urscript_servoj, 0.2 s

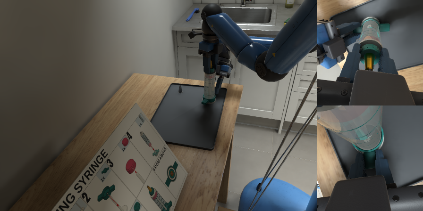R joints 10 -5 92 36 -86 -89, 425 -146 31, 13 57 -81, 97 -23 0, 21. L joints -42 22 90 0 -113 -166, 434 -103 170, 0 1 -100, 47 88 1, 34. Torso joints 845. Base. Camera 238 876 696, 34 -74 -58, -93 -36 -9
servoj([0.1769, -0.0839, 1.6063, 0.6227, -1.5055, -1.5543]) # right
rq_move(199) # right
servoj([-0.7346, 0.3849, 1.5745, -0.0034, -1.9685, -2.8956]) # left
rq_move(164) # left
set_torso([0.845])
set_base([0.000, 0.000, 0.0000])

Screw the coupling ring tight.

servoj([0.1773, -0.0727, 1.5910, 0.6225, -1.5173, -1.5782]) # right
rq_move(164) # right
servoj([-0.7342, 0.3851, 1.5731, -0.0033, -1.9670, -2.9227]) # left
rq_move(129) # left
